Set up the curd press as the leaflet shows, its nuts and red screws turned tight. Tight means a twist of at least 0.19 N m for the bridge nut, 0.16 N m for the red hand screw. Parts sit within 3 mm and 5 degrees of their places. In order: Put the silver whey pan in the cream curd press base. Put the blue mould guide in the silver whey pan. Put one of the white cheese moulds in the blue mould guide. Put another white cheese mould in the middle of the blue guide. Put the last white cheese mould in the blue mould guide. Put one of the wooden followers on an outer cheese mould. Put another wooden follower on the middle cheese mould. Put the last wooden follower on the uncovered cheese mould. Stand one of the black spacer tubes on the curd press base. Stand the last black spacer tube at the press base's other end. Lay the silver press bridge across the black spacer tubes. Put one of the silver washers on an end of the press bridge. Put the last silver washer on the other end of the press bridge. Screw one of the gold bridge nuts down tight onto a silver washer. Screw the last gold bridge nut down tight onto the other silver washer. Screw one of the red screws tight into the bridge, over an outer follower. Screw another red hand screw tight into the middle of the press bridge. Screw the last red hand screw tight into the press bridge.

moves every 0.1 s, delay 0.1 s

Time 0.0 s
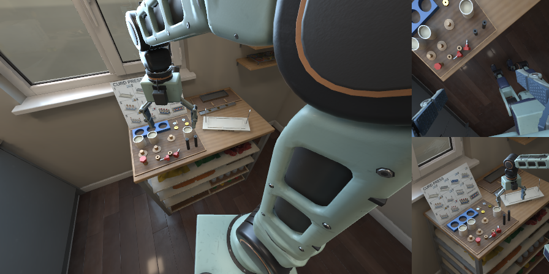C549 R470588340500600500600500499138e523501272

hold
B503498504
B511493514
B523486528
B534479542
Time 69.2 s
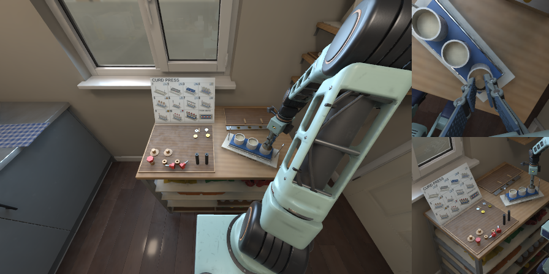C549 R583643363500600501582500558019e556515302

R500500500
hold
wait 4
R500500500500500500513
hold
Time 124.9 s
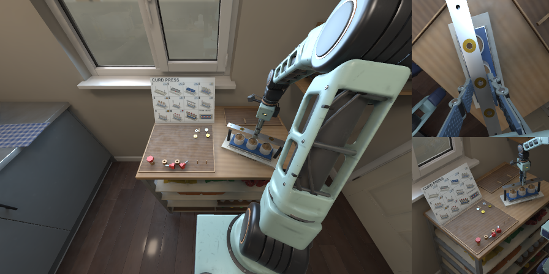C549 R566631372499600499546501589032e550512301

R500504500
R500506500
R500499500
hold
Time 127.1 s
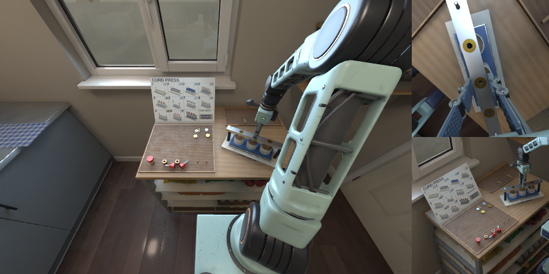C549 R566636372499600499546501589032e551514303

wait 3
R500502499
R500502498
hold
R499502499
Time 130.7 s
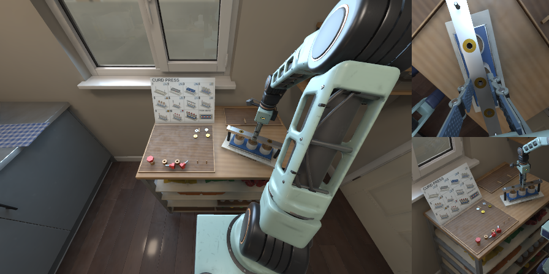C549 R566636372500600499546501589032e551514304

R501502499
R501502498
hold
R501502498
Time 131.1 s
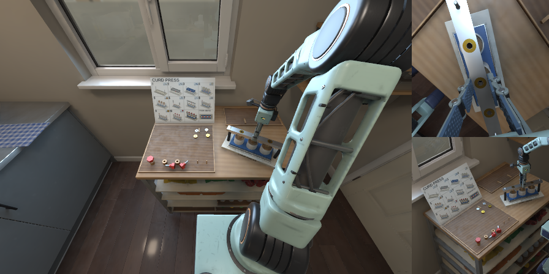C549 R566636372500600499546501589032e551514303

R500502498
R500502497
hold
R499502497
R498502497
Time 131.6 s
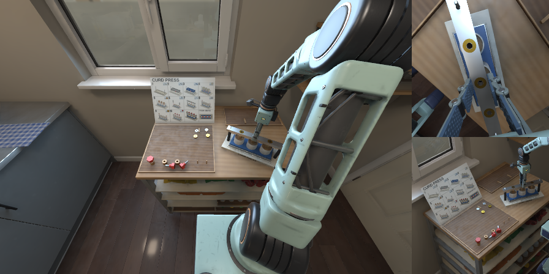C549 R566636371500600500546500589032e550513303

R497502497
hold
R497503498
R496503499
hold
R498502498
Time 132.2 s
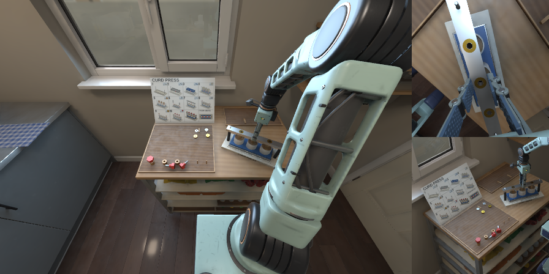C549 R565636372500600500546500589032e550513303

R499503499
hold
R498502498
R499502498499502500500
hold
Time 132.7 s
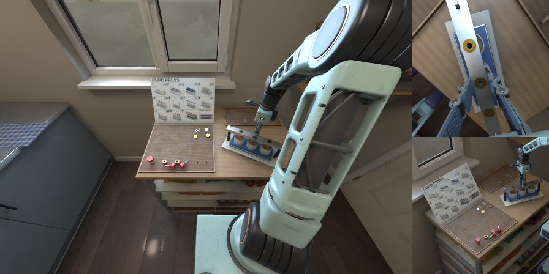C549 R565636372500600500546500589032e550513303

R500503499
R500503498
hold
R499502498
R500502498
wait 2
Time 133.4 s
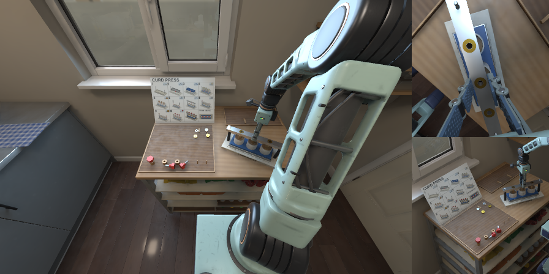C549 R566636372500600500546500589032e550513303

R499502498
hold
hold
R500503499
R499503499
R499502499
R500502499
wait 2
R501502499
hold
R501502498
hold
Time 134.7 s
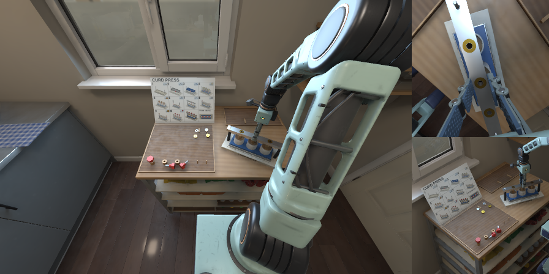C549 R566636372500600499546500589032e551514303

R500502498
hold
R500502497
R499502497
R499502498
R498502499
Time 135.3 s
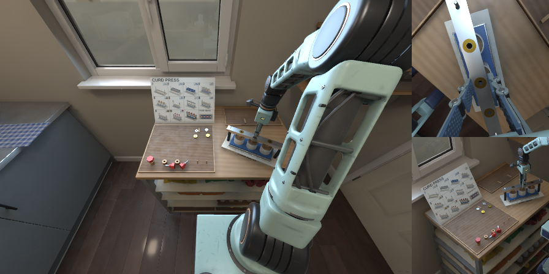C549 R566636371500600500546500589032e550513303

R498503498
R498503499
R499502499
R499502500
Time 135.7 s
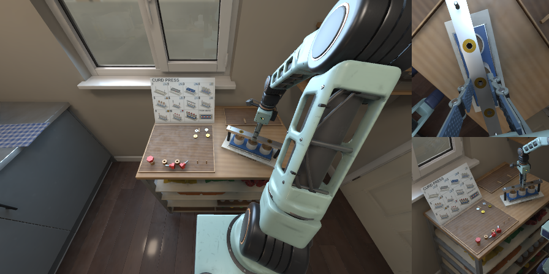C549 R565636372500600500546500589032e550513303

hold
R500503500
R501502500500501501500
hold
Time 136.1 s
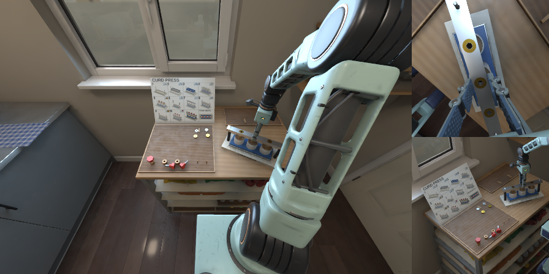C549 R566636372500600499546501589032e550514304

R501502499
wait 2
R502502499
R501502498
hold
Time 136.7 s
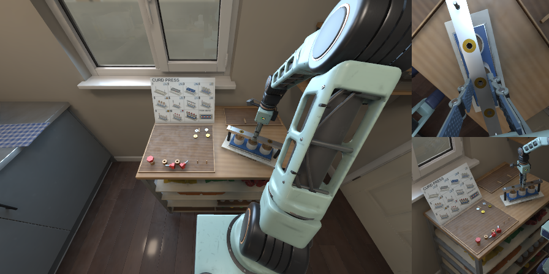C549 R566636372500600499546501589032e551514303

R500502497
hold
R500502497
R499502497
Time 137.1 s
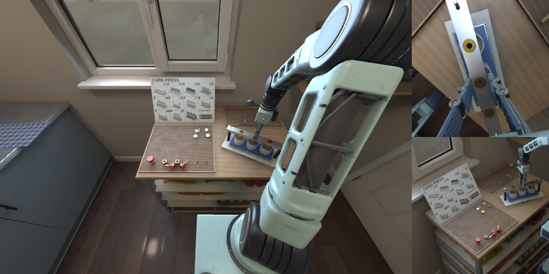C549 R566636371500600500546500589032e551513303

R498502497
R497502497
R497503498
R497503498
R496503498
R496502499
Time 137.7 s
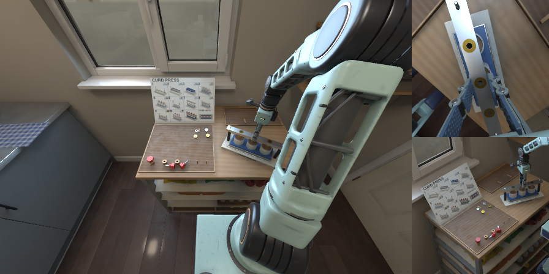C549 R566636372500600500546500589032e550513303

R496503499
hold
R497503500
R497502501
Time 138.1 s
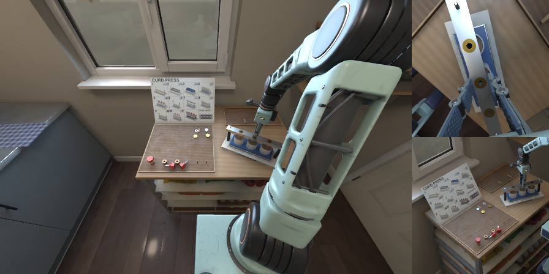C549 R565636372500600500546500589032e550513303

hold
R498503501
R498502502
R499502502
hold
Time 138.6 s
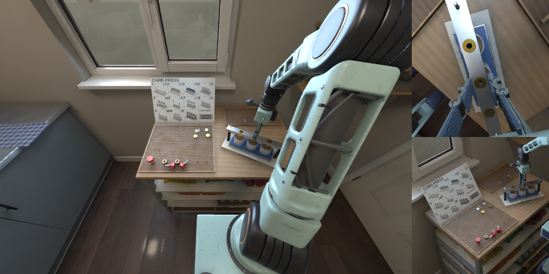C549 R565636372500600499546501589032e550514304

R500502501
hold
R500502500
R500502499
hold
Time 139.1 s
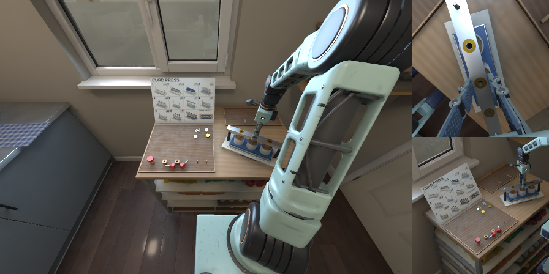C549 R566636372500600499546501589032e551514304

R500501499500499500500
R500502499500498500500
R500502500
R500502500499500500500
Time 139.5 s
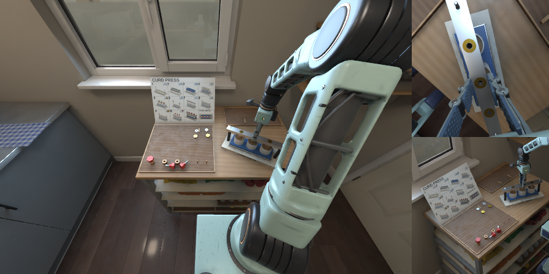C549 R566636372500600500546500589032e551513303

R500502499
R500502499500501500500
R500502499500502500500
R499502500
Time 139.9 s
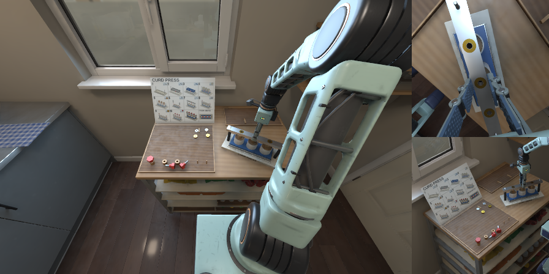C549 R566636372500600500546500589032e551513303

hold
R500502499
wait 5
R501502499
R501502498
R500502498
hold
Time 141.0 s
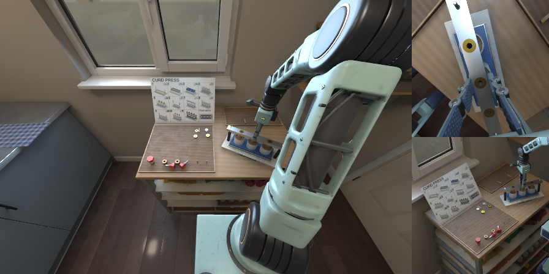C549 R566636372500600500546500589032e551513303

R500502498499501501500
hold
R499502498
R498502498
hold
R499502499
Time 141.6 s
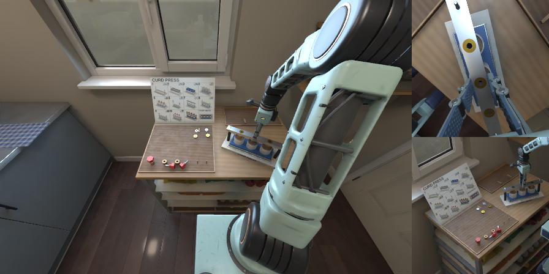C549 R566636372500600500546500589032e551513303

R498502499
hold
R499502499
R499502500
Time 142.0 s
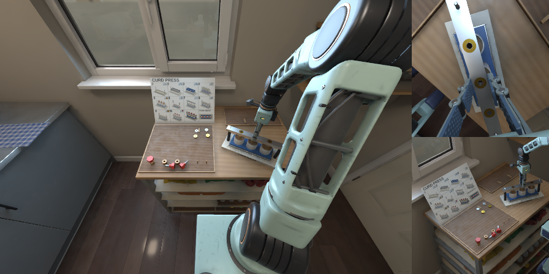C549 R566636372500600500546500589032e550513303

R500502500
R500502499
hold
R501502499
R501502498
R501502498500500500500
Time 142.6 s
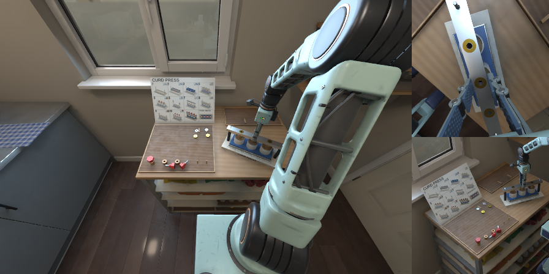C549 R566636372500600499546501589032e551514303

R500502498
R500502497
R500502497499498500500
R499502498
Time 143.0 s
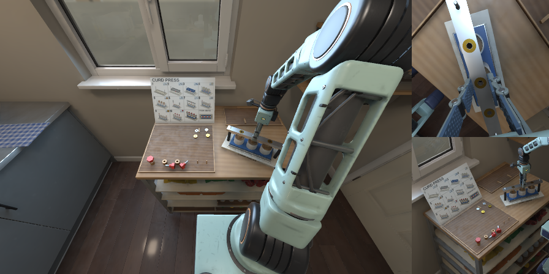C549 R566636371500600500546500589032e551513303

R499502498499499500500
R498502497499500500500
R498502498
R497503498
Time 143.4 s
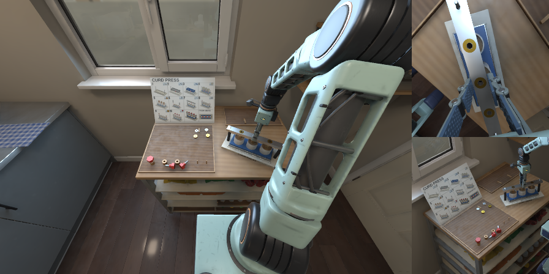C549 R566636371500600500546500589032e550513302

hold
hold
R500499500500500500500
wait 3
R500500500500500500514
